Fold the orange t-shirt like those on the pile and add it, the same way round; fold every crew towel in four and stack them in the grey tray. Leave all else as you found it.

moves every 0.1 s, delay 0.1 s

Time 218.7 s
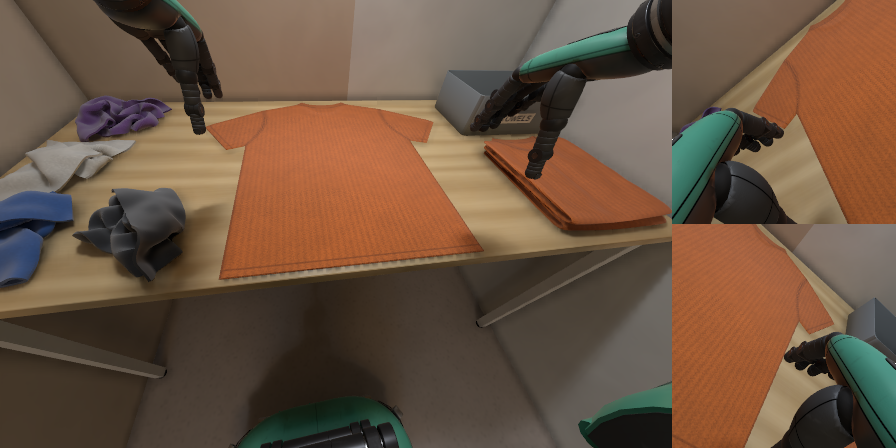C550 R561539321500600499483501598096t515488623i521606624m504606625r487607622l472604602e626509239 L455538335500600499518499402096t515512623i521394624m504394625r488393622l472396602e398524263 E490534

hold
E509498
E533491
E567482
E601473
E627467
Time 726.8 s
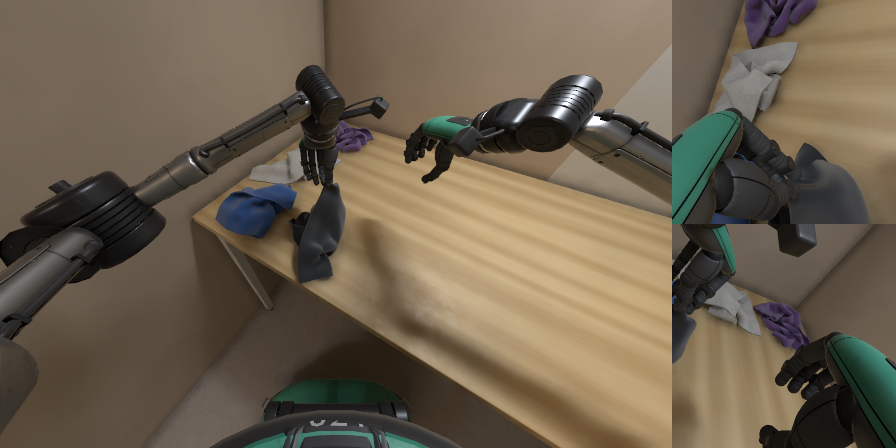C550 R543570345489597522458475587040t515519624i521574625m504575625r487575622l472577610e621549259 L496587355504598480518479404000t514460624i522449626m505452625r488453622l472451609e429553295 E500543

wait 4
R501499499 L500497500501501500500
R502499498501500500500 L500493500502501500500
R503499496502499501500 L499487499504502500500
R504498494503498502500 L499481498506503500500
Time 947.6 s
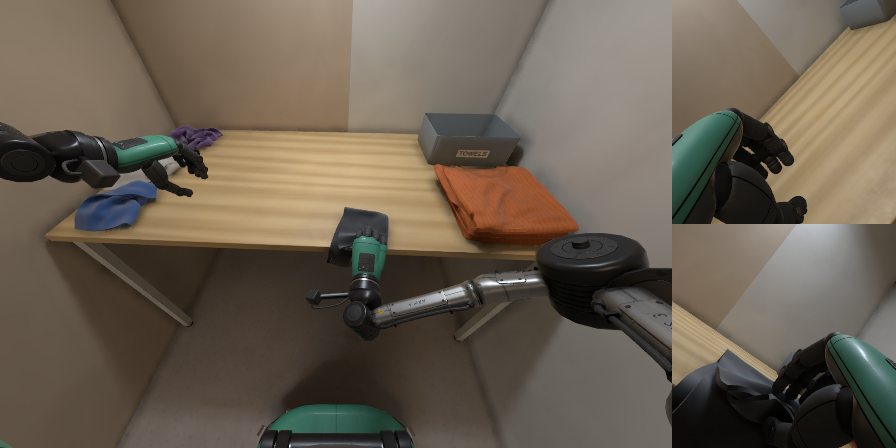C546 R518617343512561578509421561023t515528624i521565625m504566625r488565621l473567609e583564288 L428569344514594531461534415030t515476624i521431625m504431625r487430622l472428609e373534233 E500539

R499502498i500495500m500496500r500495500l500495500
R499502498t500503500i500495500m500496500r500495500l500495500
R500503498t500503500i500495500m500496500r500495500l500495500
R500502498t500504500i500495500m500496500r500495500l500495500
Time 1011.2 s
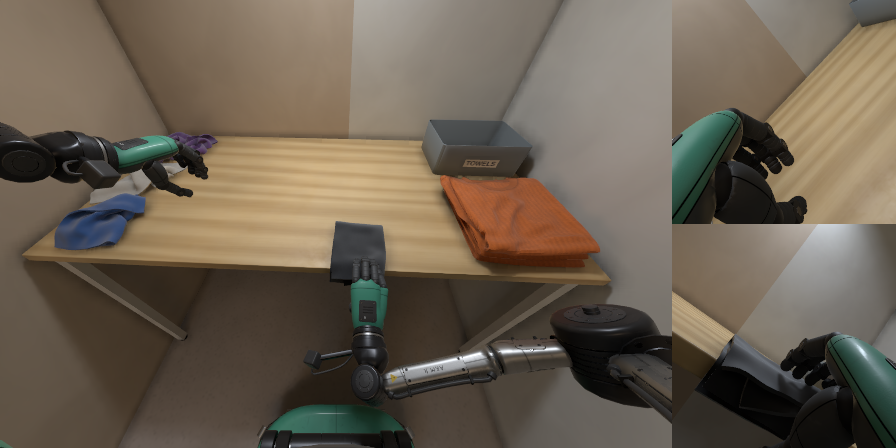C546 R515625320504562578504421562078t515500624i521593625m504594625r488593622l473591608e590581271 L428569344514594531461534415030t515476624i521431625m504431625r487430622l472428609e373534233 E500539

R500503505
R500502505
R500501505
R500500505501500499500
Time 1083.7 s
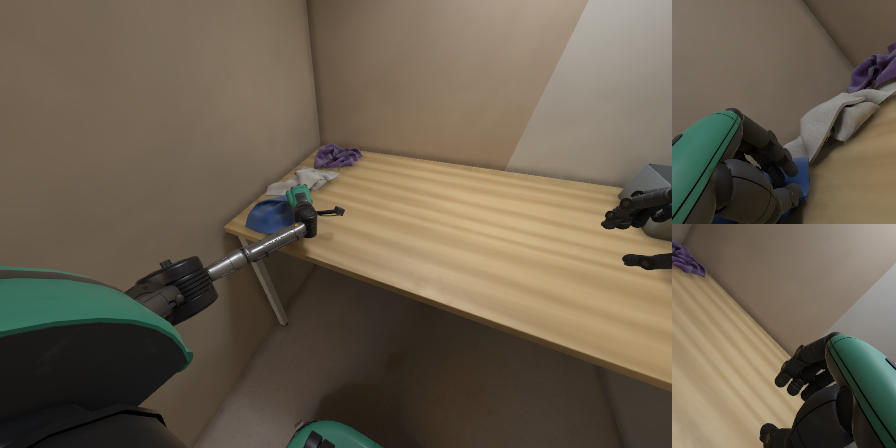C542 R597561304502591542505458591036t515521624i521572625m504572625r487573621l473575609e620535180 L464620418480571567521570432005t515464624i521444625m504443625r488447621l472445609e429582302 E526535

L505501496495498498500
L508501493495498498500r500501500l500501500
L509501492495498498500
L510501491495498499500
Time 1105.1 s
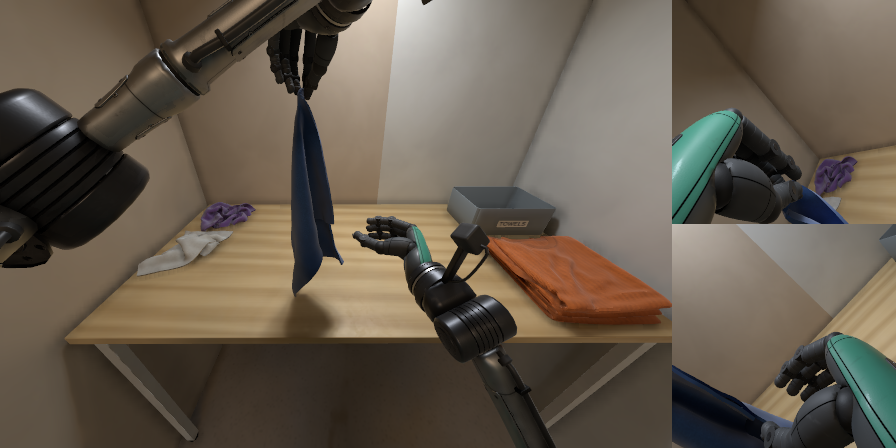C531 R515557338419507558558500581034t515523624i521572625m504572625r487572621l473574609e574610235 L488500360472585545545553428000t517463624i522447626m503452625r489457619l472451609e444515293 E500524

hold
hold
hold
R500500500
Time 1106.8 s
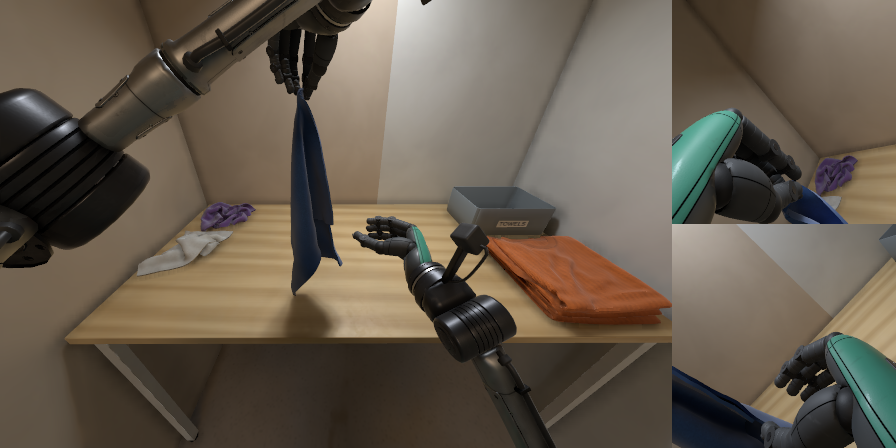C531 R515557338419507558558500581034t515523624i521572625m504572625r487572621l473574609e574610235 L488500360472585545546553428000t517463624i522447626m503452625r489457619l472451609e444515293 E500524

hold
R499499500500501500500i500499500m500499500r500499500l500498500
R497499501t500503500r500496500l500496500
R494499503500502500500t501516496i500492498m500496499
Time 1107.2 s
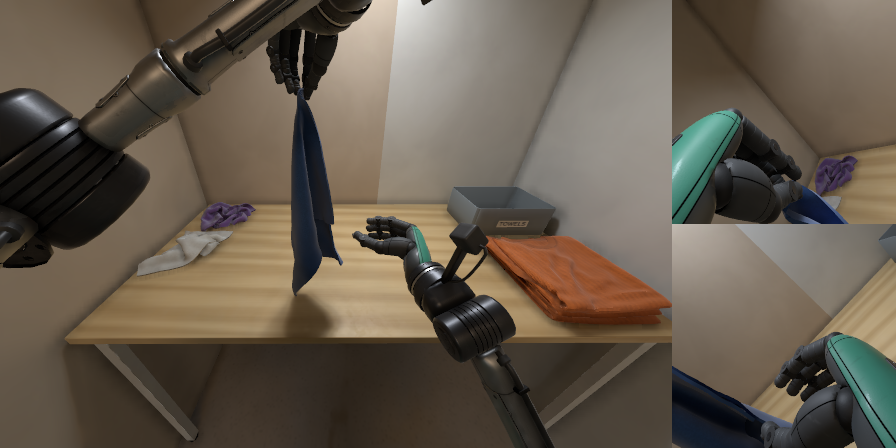C531 R514557338419507559559500581033t515523624i521571625m504571625r487572621l473573609e573610235 L488500360472585545546553428000t517463624i522447626m503452625r489457619l472451609e444515293 E500524

R492499504500503500500t500503500i500497500m500497500
R489498506500504500500t501511497i500494499m500496499e487500508
R487497507500505501500t499494502i500502501m500500501e491499512
R486498508500506501500t500504500i500498500m500499500e494498515
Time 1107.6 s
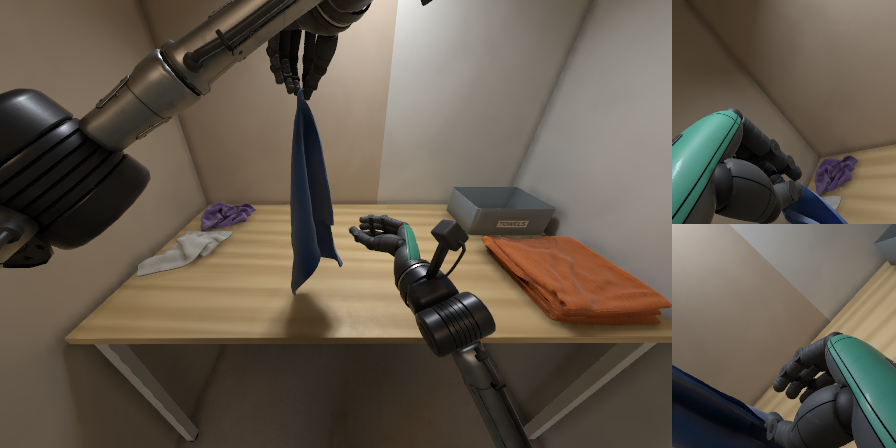C531 R511557341422507562562500578018t516533622i521565624m504567624r488568621l473570609e568611237 L488501360472585545546553428000t517463624i522447626m503452625r489457619l472451609e444515293 E500524

R486499508500505501500t499493502i500503501m500501501e495498516
R487498508501505500500t500495501e497496517
R487499509501504500500e499495517
R488500509e503494518
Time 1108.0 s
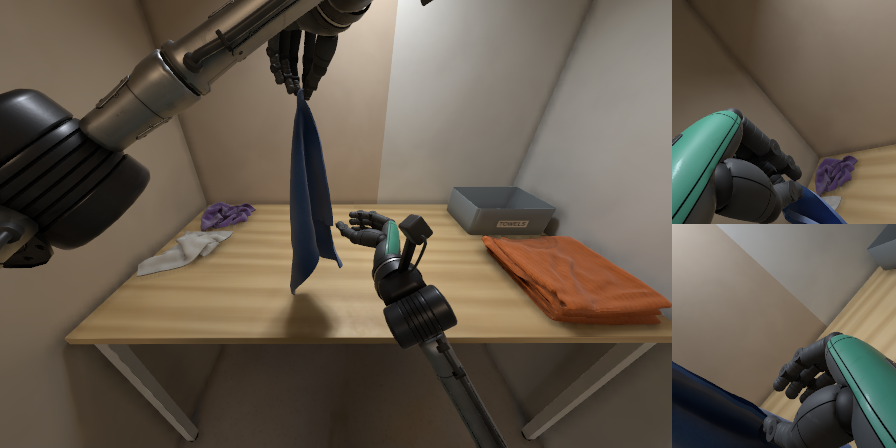C531 R506556344426505567567500574024t515528624i521567625m504568625r488568621l473570609e566610243 L488501360472585545546553428000t517463624i522447626m503452625r489457619l472451609e444515293 E500524

R488500510e506492520
R489500510e508491520
R490500510e507491519
R491501509e502494514
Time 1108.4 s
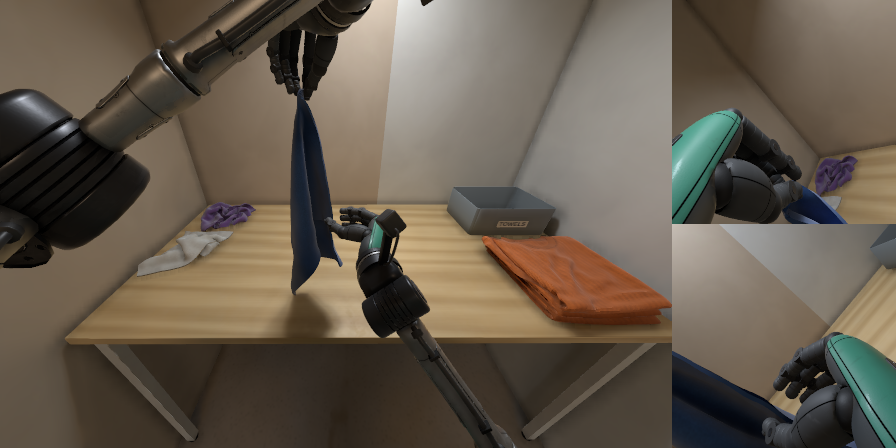C531 R501557349428505569569500573027t515526624i521568625m504568625r488568621l473570609e568607251 L488501360472585545546553428000t517463624i522447626m503452625r489457619l472451609e444515293 E500524

R492500508e497496509
R495500505e496498505
R497500503e497499503
Re498500501
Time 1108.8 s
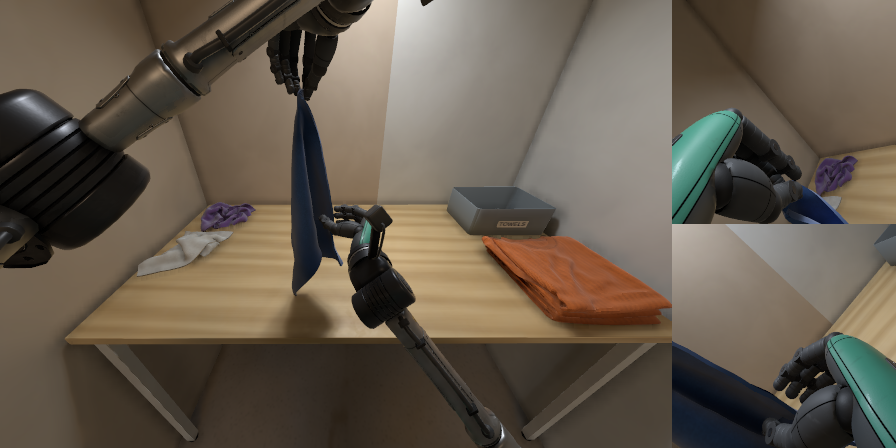C531 R498557351428505569569500573027t515526624i521568625m504568625r488568621l473570609e568605256 L488501360472585545546553428000t517463624i522447626m503452625r489457619l472451609e444515293 E500524

hold
hold
hold
hold
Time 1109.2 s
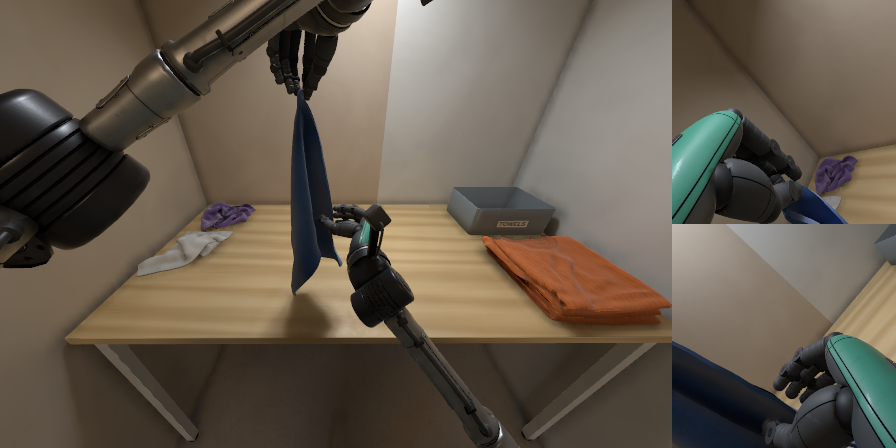C531 R498557352427505569569500573027t515526624i521568625m504568625r488568621l473570609e567605256 L488501360472585545546553428000t517463624i522447626m503452625r489457619l472451609e444515293 E500524

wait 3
Rt500504500i500495500m500495500r500496500l500495500
hold
R499500499t500504500i500495500m500495500r500496500l500495500
Rt500504500i500495500m500495500r500496500l500495500
Ri500495500m500495500r500496500l500495500
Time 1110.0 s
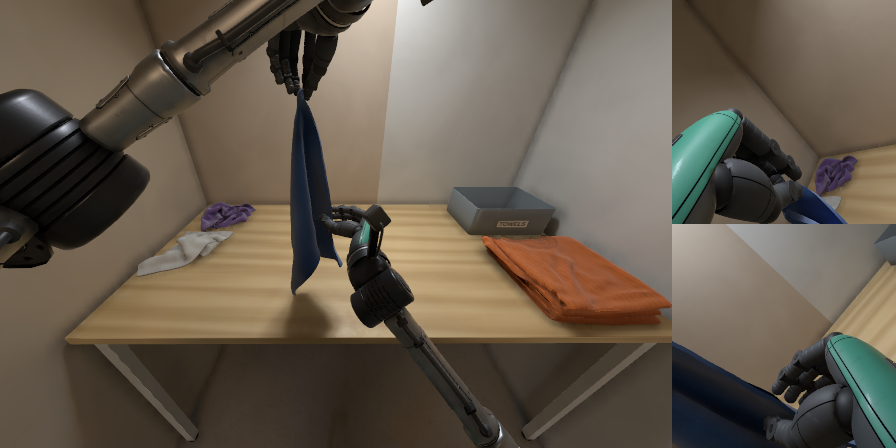C531 R498557352427505569569500573019t515530624i521563625m504563625r488564621l473566609e567605256 L488501360472585545546553428000t517463624i522447626m503452625r489457619l472451609e444515293 E500524

Rt500503500i500495500m500495500r500496500l500495500
Rt500504500i500495500m500495500r500495500l500495500
Rt500504500i500495500m500495500r500496500l500495500
Rt500504500i500495500m500494500r500495500l500495500
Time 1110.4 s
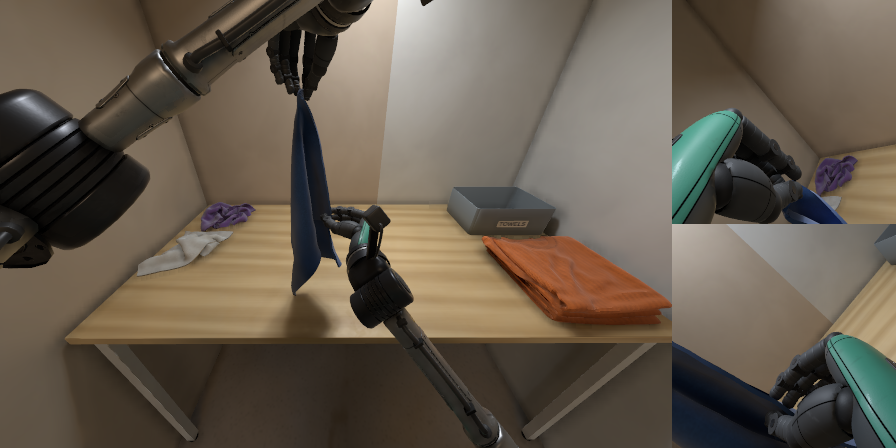C531 R498557352427505569569500573007t515534624i521557626m504557626r487558621l473558609e567605256 L488501360472585545546553428000t517463624i522447626m503452625r489457619l472451609e444515293 E500524

Rt500504500i500494500m500494500r500495500l500495500
Rt500504500i500494499m500494499r500495500l500495500
Rt500506500i500493498m500494499r500495500l500495500
Rt500504499i500495498m500497499r500495500l500496500
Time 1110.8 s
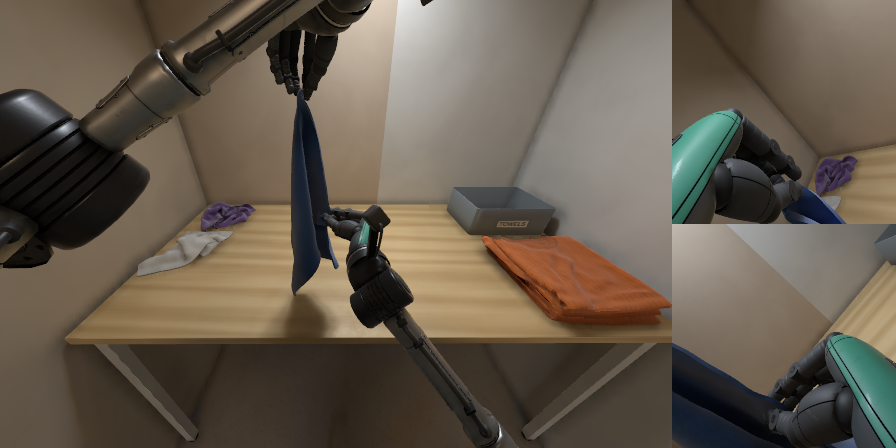C531 R498557352427505569569500573001t515535625i521552626m504551626r487552622l472552609e567605256 L488501360472585545546553428000t517463624i522447626m503452625r489457619l472451609e444515293 E500524

Rt501519493i499488496m501495497r500495500
Rt504535483i497479491m501490495
Rt506545473i496473486m501487493
hold
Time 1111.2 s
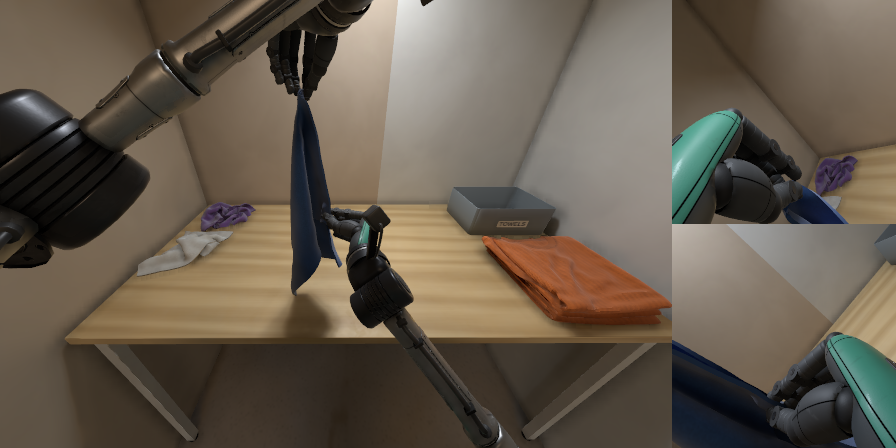C531 R498557352427505569569500573000t516538625i522550626m504548625r487547622l472549609e567605256 L488501360472585545546553428000t517463624i522447626m503452625r489457619l472451609e444515293 E500524

R500499499t506543474
hold
hold
R500500499
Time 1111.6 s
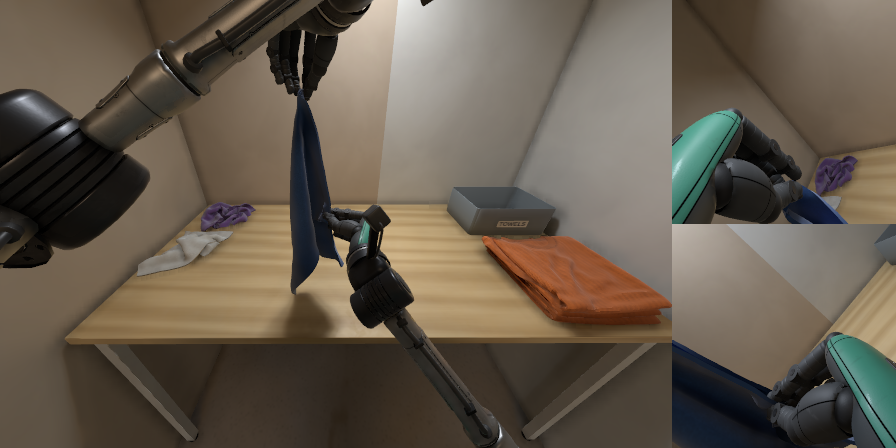C531 R498557351427505569569500573000t516539624i522550626m505547625r487547622l472549609e567605256 L488501360472585545546553428000t517463624i522447626m503452625r489457619l472451609e444515293 E500524

hold
R500500498
hold
hold
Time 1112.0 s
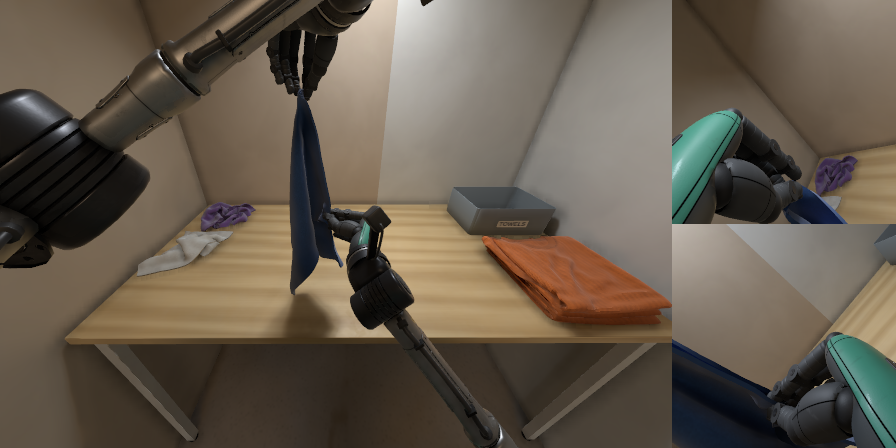C531 R498557351427505569569500573000t516539624i522550626m505547625r487547622l472549609e567605255 L488501360472585545546553428000t517463624i522447626m503452625r489457619l472451609e444515293 E500524

hold
hold
hold
hold
hold
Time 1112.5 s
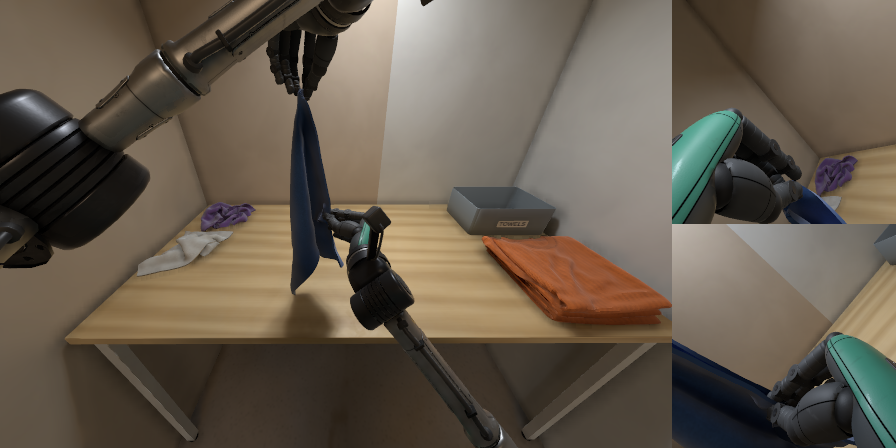C531 R498557351427505569569500573000t516539624i522550626m505547625r487547622l472549609e567605255 L488501360472585545546553428000t517463624i522447626m503452625r489457619l472451609e444515293 E500524

hold
hold
hold
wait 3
R503497500501499498500 L496500499501501498500e492497499
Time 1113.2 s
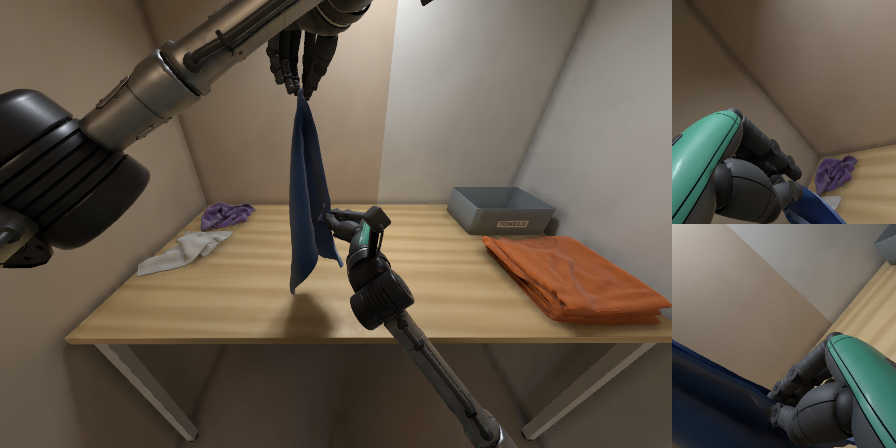C531 R498557351427505569569500573000t516539624i522550626m505547625r487547622l472549609e567605255 L488501360472585545546553428000t517463624i522447626m503452625r489457619l472451609e444515293 E500524

R507496500502498495500 L493501498501501496500e484499498
R510494500503497494500 L489501497502501494500e482501499
R511494500503497493500 L489501497502502493500e481503499
R512494500503497492500 L488503497501502492500
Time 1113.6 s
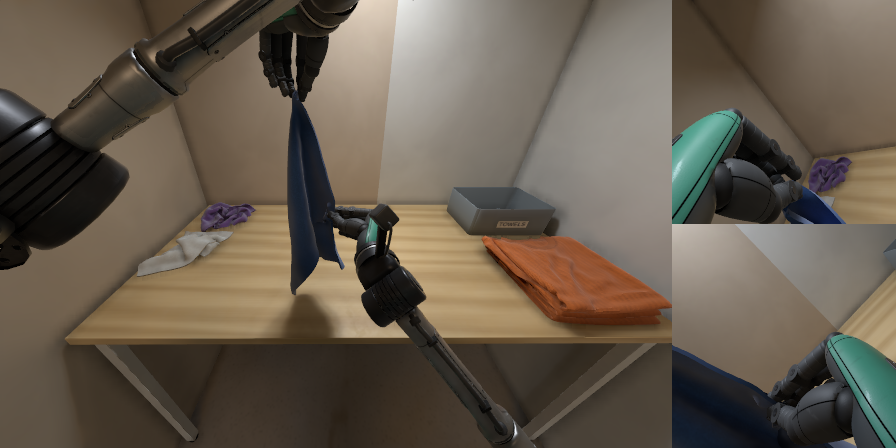C531 R501556351426508567566493575000t516540624i522550626m505547625r487547622l472549609e571604256 L485501359478585547548552429000t517463624i522447626m503452625r489457619l472451609e439515292 E500524

R512492501503496492500 L487503497501502492500
R512491501504495491500 L487504497502502491500
R513490501504495491500 L486505497502503491500
R513489501504495490500e529482506 L486506496502503491500
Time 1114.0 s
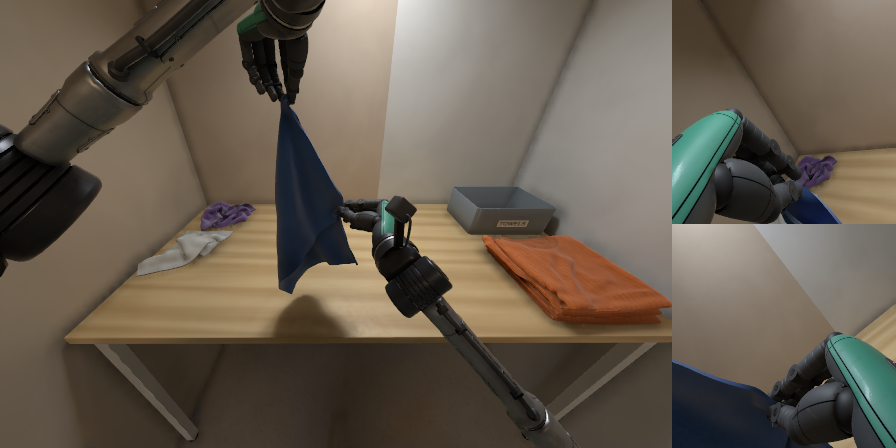C531 R505553351424513563561484577000t516540624i522550626m505547625r487547622l472549609e580600258 L481502358488586549551548428000t517463624i522447626m503452625r489457619l472451609e431518292 E500524

R513488501504495490500e529479506 L485507496502503490500
R513487501504495489500 L486508496503503490500
R513487501504495489500 L486509496503503489500
R512485502505494489500 L486510496502503489500
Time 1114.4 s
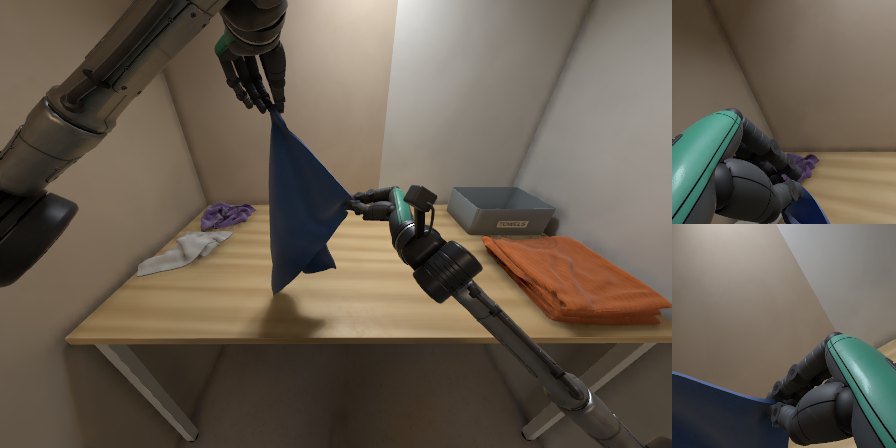C531 R510549352422521559552471580000t516540624i522550626m505547625r487547622l472549609e592593260 L476506357502585553554543428000t517463624i522447626m503452625r489457619l472451609e422525291 E500524

R511484502505494488500 L486510496502503489500
R511483502505494488500 L487512495503503488500
R510482502505494488500 L488513495503503488500
R509481502505494488500 L489514495503503488500
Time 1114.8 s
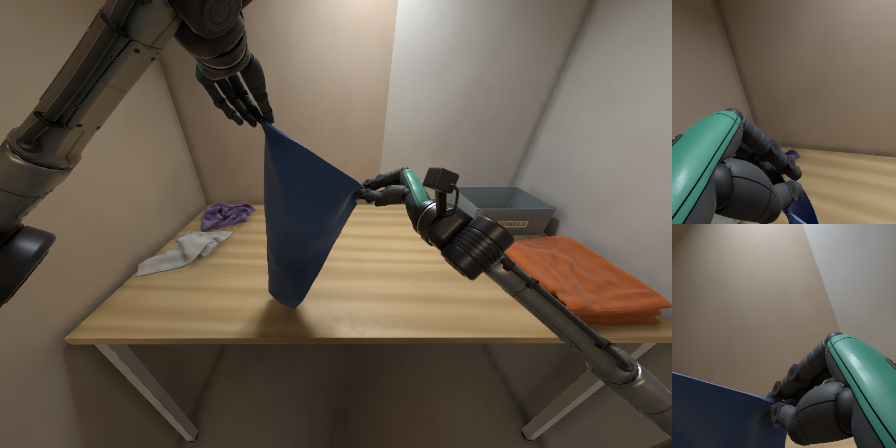C531 R515543352422530554540457581000t516540624i522550626m505547625r487547622l472549609e602582263 L471510355518581556557537427000t517463624i522447626m503452625r489457619l472451609e413534289 E500524

R508480501505494487500 L490514495503503488500e478521487
R508479501505493487500 L491515495503503488500
R506479502505493487500 L492516495502504488500
R505479502505494487500 L493517495502504488500
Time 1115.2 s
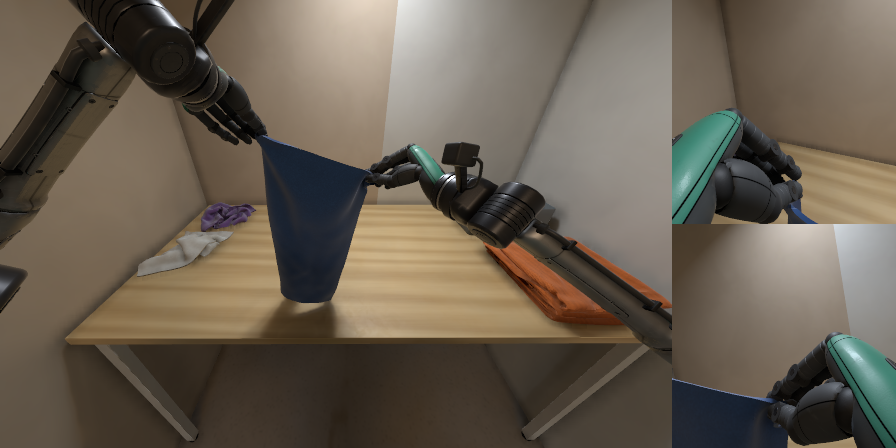C531 R518535353423542549522445580000t516541624i522550626m505547625r487547622l472549609e610570264 L467517353536573558560530426000t517463624i522447626m503452625r489457619l472451609e404543284 E500524

R504479502506494487500 L494517496503504487500
R503478501506494488500 L496517496503503487500
R501479501505494489500 L497516496503503489500e489525484
R500486500503496493500 L498510497502502493500
